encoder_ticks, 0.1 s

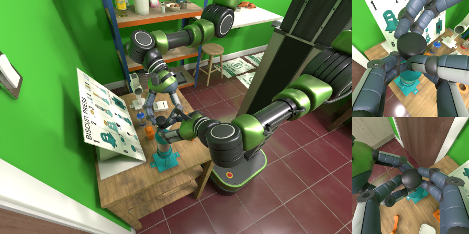R joints -7 18 77 61 -99 36, 607 11 277, 40 59 -70, 79 -61 -6, 22, tips 0 -20 144, 12 21 145, -12 17 145. L joints -2 15 70 64 -94 16, 605 14 235, 49 -67 -56, -80 -60 1, 0, tips 0 11 144, 12 -7 146, -12 -7 145. Torso joints 816. Base. Camera 743 302 662, -36 -55 -76, -85 53 1
1973,2255,2927,2740,927,2462,22,0,-20,144,12,21,145,-12,17,145,2028,2222,2841,2781,976,2234,0,0,11,144,12,-7,146,-12,-7,145,816,0,0,2048

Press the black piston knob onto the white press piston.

1970,2259,2919,2735,925,2469,8,0,15,123,12,-9,133,-12,-9,133,2035,2225,2839,2784,978,2226,0,0,-22,122,12,17,131,-12,17,131,816,0,0,2048
